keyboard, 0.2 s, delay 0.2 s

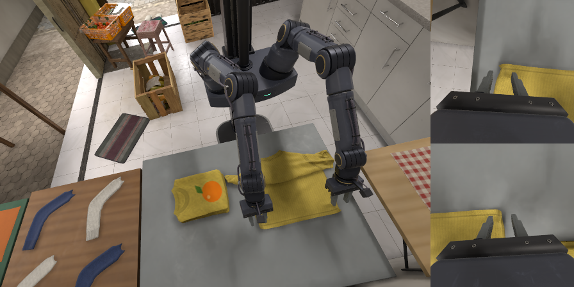R 50 854 151, 8 92 -38, -98 0 -21, 41. L 370 852 217, 8 92 -38, -98 0 -20, 40. Base. Camera 911, -12 85 52, 99 14 0

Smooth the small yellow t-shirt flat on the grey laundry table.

R> a5 r10 w15 i1 q7 j2 L> a3 r11 w16 i2 e7 l2
